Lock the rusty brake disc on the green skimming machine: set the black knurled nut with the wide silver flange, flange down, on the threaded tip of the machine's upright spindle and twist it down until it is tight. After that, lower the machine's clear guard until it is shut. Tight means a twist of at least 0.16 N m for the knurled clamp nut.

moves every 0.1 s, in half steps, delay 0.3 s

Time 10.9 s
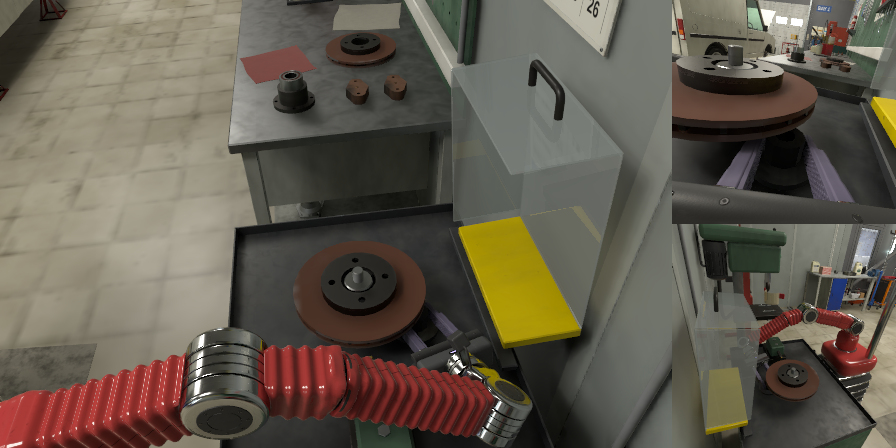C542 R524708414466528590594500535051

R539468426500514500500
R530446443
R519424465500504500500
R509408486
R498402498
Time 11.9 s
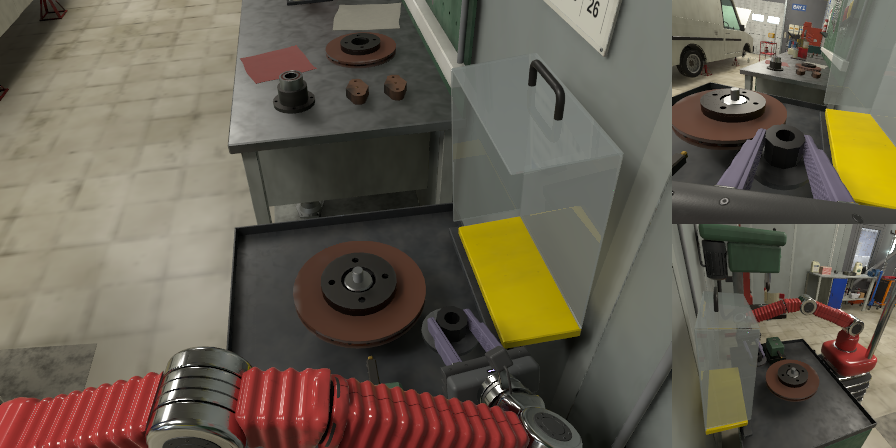C542 R533677394478528593597500523051

R428484557
R425492559
R427494559
R430498555
R434498551
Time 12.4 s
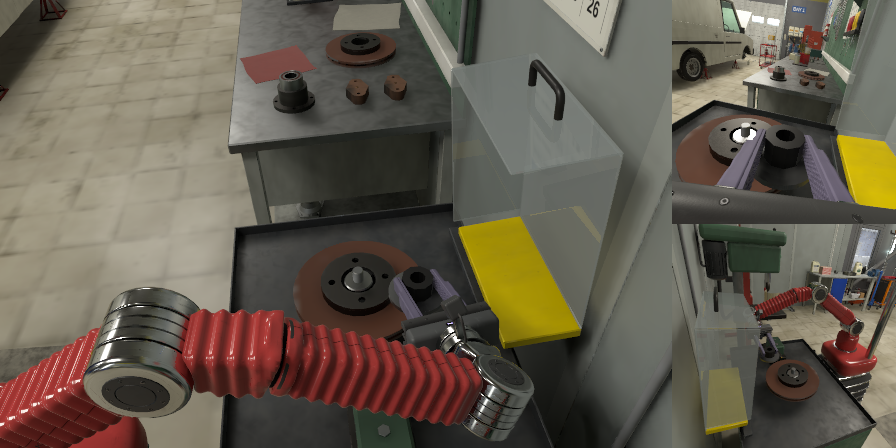C542 R518670406478528594597500523051

R442498546
R454500536
R467506525
R481510515
R490508508
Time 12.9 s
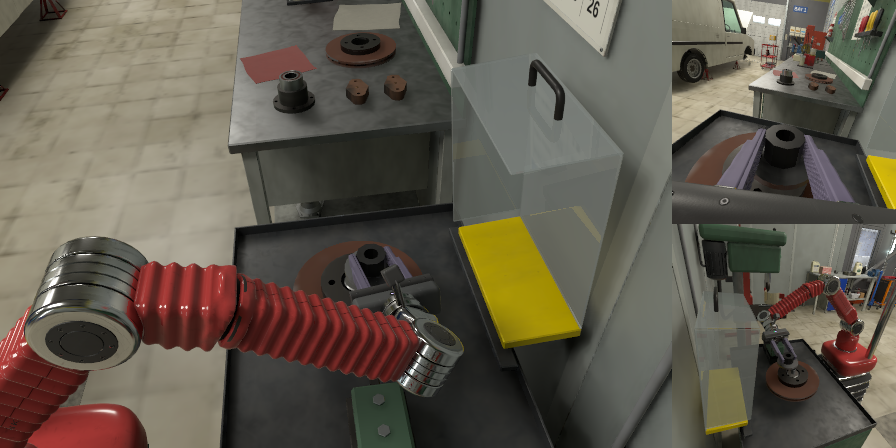C542 R500671421478528593597500523051

hold
hold
hold
R500498500
R500502500
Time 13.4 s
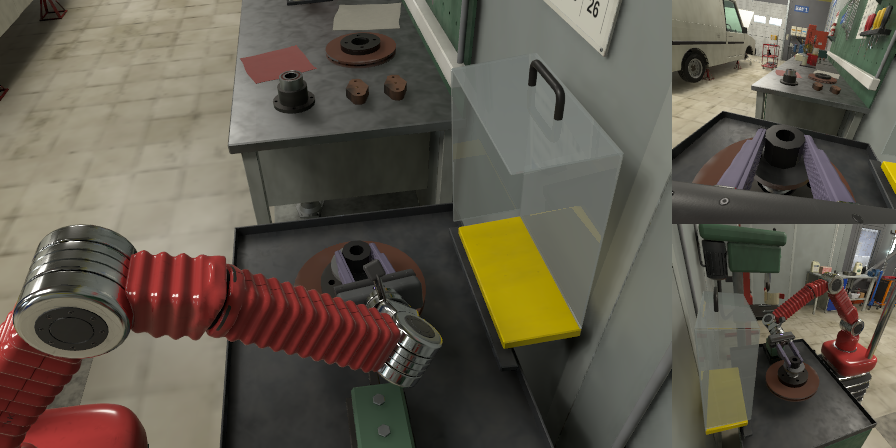C542 R497673423478528593597500523051

R500506500
R500508500
R500508500
R500508500
R498508500
R498508500
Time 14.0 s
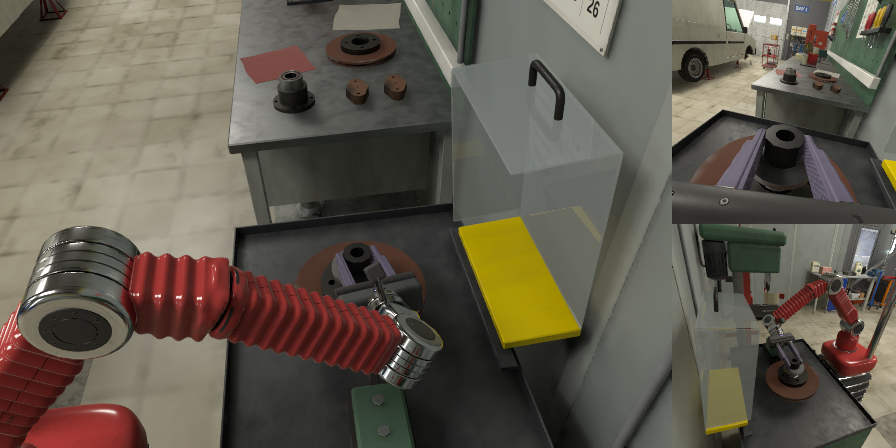C542 R497675423478528593597500523051

R500508500
R500508500
R500508500
R498508500
R498508500
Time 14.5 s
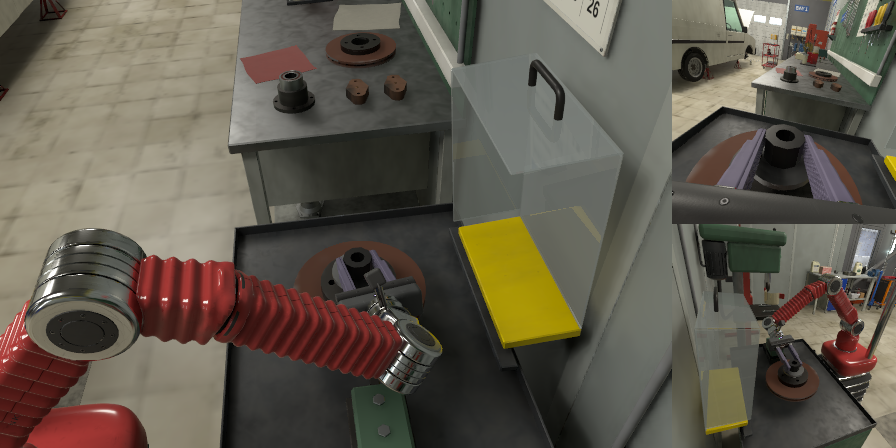C542 R497678423478528593597500523051

R498508500
R500506498
R500496500
hold
hold
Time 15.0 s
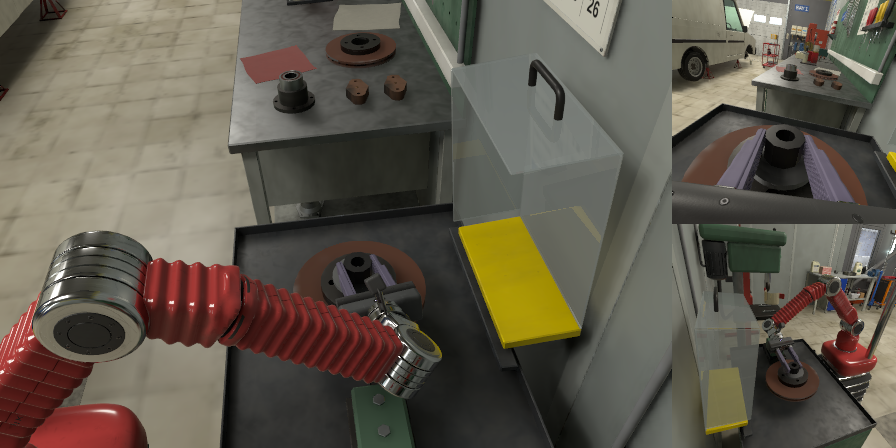C542 R497681423477528593597500523051

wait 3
R500496500500500500510
R502496498500500500509
hold
R500498500
R498500500500500500509
R498498500496498498500
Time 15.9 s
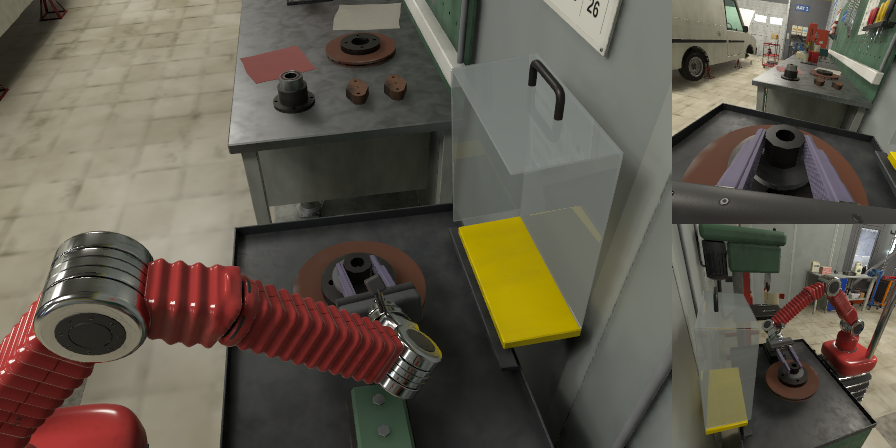C542 R497681423477528593597500523059

R498496500488494497500
R498494502480488495500
R498494500472484491500
R498492500470482489500
R498492502470482489500
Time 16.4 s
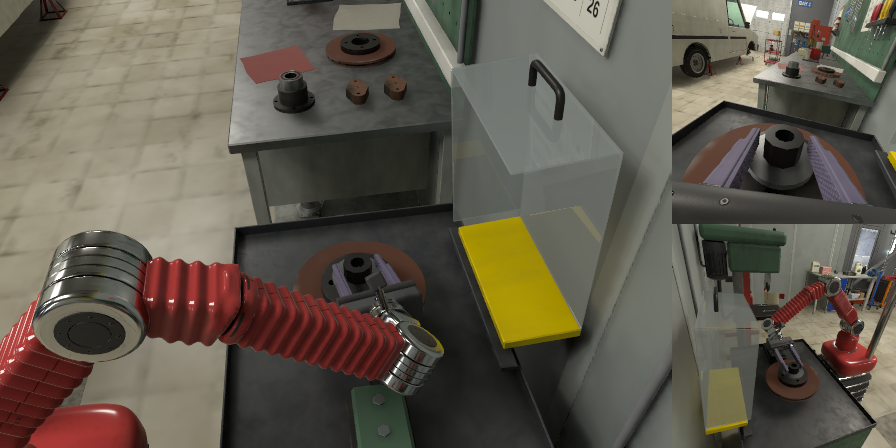C542 R497681423475534591596500526070

R500494500470482489500
R500492500471482487500
R498492500471482485500
R498492500471480485500
R498492500471480485500
